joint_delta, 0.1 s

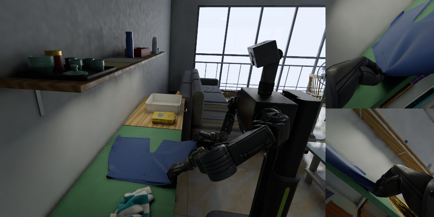R joints -12 68 -60 120 -83 -71 128, 347 -276 827, 78 0 -63, 63 -1 78, 0, tips 12 32 105, 19 42 106, 4 42 106, -10 38 103, -23 40 92. L joints 81 43 -124 123 10 -70 111, 454 142 827, 14 0 -99, -99 0 -14, 0, tips 13 -45 102, 18 -55 106, 4 -55 104, -11 -50 102, -23 -51 92. Torso joints 735. Base. Camera 412 910 1500, 14 -93 -35, -99 -15 2

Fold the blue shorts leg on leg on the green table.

R487512496516504492495501t509544468i495473484m502485490r500500500l500500500 L494503485524465473523500t506467473i498528488m500509496r500500500l500500500
